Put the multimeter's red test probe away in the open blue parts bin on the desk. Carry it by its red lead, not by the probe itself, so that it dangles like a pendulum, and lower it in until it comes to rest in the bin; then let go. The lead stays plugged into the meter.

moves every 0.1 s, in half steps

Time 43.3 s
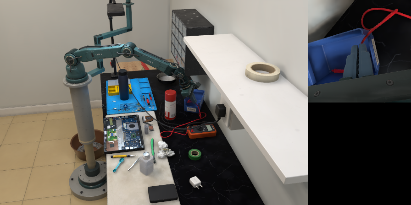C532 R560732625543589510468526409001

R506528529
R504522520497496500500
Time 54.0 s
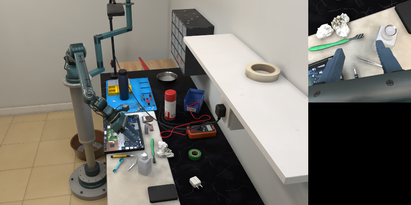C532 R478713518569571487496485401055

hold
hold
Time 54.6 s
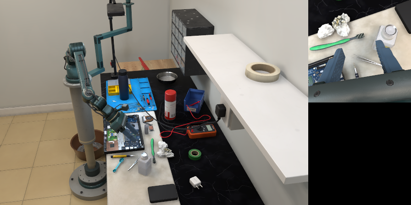C532 R478713518569571487496486401055

hold
hold
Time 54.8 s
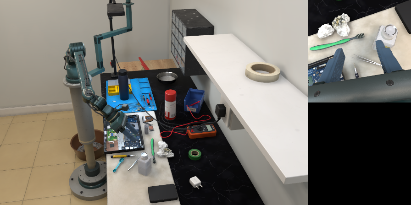C532 R478713518569571487496486401055

done
